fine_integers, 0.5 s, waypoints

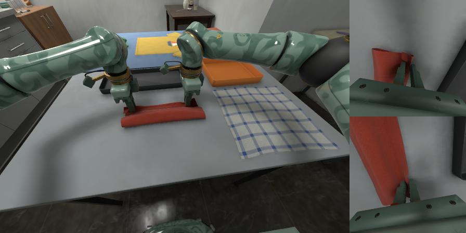R 588 -99 20, -1 0 -100, 100 3 -1, 10. L 581 120 21, 0 0 -100, 100 3 0, 15. Base. Camera 249 -9 348, 62 -7 -78, -11 -99 0
58764,-9899,1966,-21839,-22461,58,1027,58085,11989,2056,21890,22509,-51,1488,0,0,0

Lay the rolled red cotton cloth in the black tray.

60908,-9842,3449,-21834,-22457,67,1439,60233,12025,3447,21894,22513,-60,1441,0,1,0
